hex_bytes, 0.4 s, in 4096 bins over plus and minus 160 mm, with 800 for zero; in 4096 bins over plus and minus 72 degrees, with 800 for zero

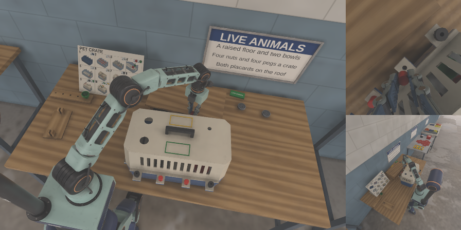R 157 966 721, 1 100 0, 78 -1 -63, 20. Base. Camera 1192, 4 81 58, 100 -5 0

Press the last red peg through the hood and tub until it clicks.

8088258178057FE805EC9800800800
